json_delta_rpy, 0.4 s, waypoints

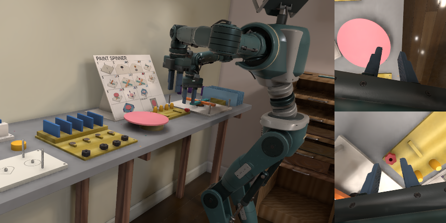R 379 85 66, 0 0 -100, 51 86 0, 38. L 284 380 178, 0 -1 -100, -97 26 0, 32. Base. Camera -350 1370 389, 53 -81 -25, -81 -57 10

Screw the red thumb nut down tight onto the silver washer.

{"right": {"position": {"x": 1.7, "y": -0.3, "z": -38.2}, "rotation": {"roll": 0.1, "pitch": 0.0, "yaw": 0.0}}, "left": {"position": {"x": 0.2, "y": -0.1, "z": 0.0}}, "base": {"forward": 0.0, "left": 0.1, "turn_left": 0.0}}
